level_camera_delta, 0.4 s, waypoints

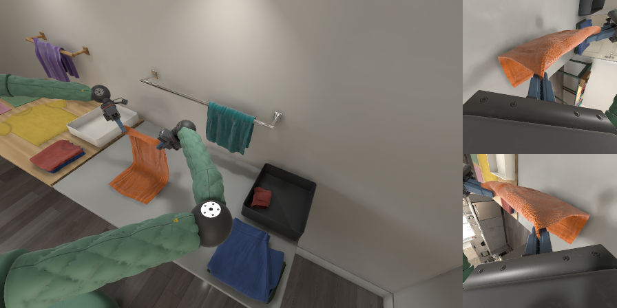R -289 758 783, -69 71 16, 72 69 7, 3. L -497 757 890, 53 71 -46, 37 -68 -63, 3. Base. Camera 1011, 6 70 71, 100 -9 0

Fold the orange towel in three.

R522536540500501500497 L520536540500499500497 B500500500
